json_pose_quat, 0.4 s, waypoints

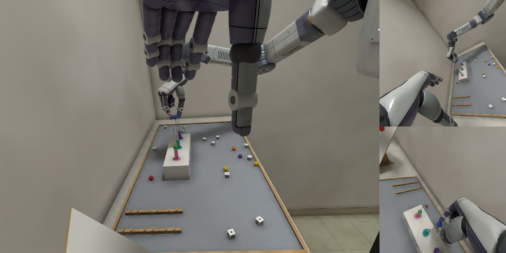R 564 -263 194, -5 9 -99, 88 47 0, 4, tips 15 33 124, 16 59 126, 7 44 67, -10 42 60, -22 40 55. L 479 151 363, 11 -23 -97, -40 88 -26, 96, tips 15 12 123, 21 -106 124, 4 -106 125, -13 -107 122, -28 -104 102. Base. Camera 493 349 408, 3 -92 -39, -100 -1 -7
{"right": {"position": [0.564, -0.263, 0.194], "rotation": [0.044, -0.512, -0.858, -0.028], "gripper": 0.004, "thumb": [0.015, 0.033, 0.124], "index": [0.016, 0.059, 0.126], "middle": [0.007, 0.044, 0.067], "ring": [-0.010, 0.042, 0.060], "little": [-0.022, 0.040, 0.055]}, "left": {"position": [0.479, 0.151, 0.363], "rotation": [0.029, -0.210, 0.969, -0.126], "gripper": 0.096, "thumb": [0.015, 0.012, 0.123], "index": [0.021, -0.106, 0.124], "middle": [0.004, -0.106, 0.125], "ring": [-0.013, -0.107, 0.122], "little": [-0.028, -0.104, 0.102]}, "base": [0.000, 0.000, 0.000]}

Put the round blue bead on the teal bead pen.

{"right": {"position": [0.564, -0.263, 0.177], "gripper": 0.000, "thumb": [0.015, 0.037, 0.123], "index": [0.017, 0.055, 0.125], "middle": [0.007, 0.043, 0.068], "ring": [-0.010, 0.042, 0.061]}}
